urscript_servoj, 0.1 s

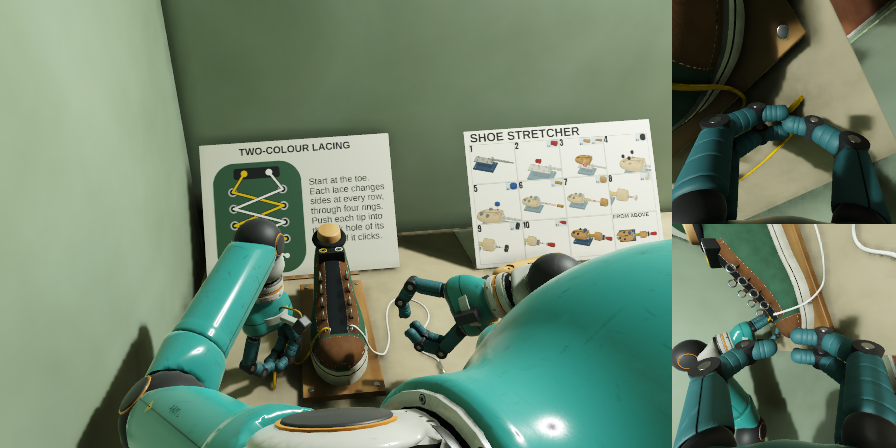R joints 22 40 -27 140 24 -65 -152, 425 -82 113, 69 52 -50, -44 -24 -86, 13, tips 0 -15 130, 12 14 130, -12 14 130. L joints 68 24 -40 72 53 -103 -22, 542 96 18, -1 1 -100, -38 93 1, 0, tips 0 7 129, 12 -3 130, -12 -2 130. Torso joints 471. Base. Camera -125 320 613, 79 -42 -44, -49 -87 -5
servoj([0.3881, 0.6917, -0.4662, 2.4422, 0.4143, -1.1263, -2.6521]) # right
rq_move(230) # right
set_thumb([0.000, -0.015, 0.130]) # right
set_index([0.012, 0.014, 0.130]) # right
set_middle([-0.012, 0.014, 0.130]) # right
servoj([1.1839, 0.4173, -0.6935, 1.2493, 0.9176, -1.7947, -0.3927]) # left
rq_move(255) # left
set_thumb([0.000, 0.007, 0.129]) # left
set_index([0.012, -0.003, 0.130]) # left
set_middle([-0.012, -0.002, 0.130]) # left
set_torso([0.471])
set_base([0.000, 0.000, 0.0000])

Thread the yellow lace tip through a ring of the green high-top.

servoj([0.3865, 0.6915, -0.4670, 2.4405, 0.4143, -1.1248, -2.6525]) # right
rq_move(229) # right
servoj([1.1831, 0.4159, -0.6945, 1.2465, 0.9174, -1.7933, -0.3939]) # left
set_thumb([0.000, 0.003, 0.126]) # left
set_index([0.012, 0.000, 0.128]) # left
set_middle([-0.012, 0.001, 0.128]) # left
set_base([0.000, 0.000, 0.0001])
